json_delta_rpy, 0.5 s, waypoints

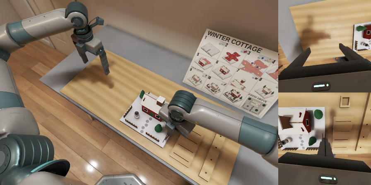R 468 35 65, 0 0 -100, -1 -100 0, 1. L 457 488 177, 0 0 -100, 15 -99 0, 128. Base. Camera 212 -34 759, 39 38 -84, 67 -74 -2

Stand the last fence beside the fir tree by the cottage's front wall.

{"right": {"position": {"x": -10.6, "y": 7.9, "z": -4.7}, "rotation": {"roll": 0.0, "pitch": 0.1, "yaw": 9.1}, "grip": 0.00}, "left": {"position": {"x": -0.3, "y": -0.7, "z": 0.4}, "rotation": {"roll": 0.0, "pitch": 0.4, "yaw": 0.3}}, "base": {"forward": 0.1, "left": -0.8, "turn_left": 0.0}}
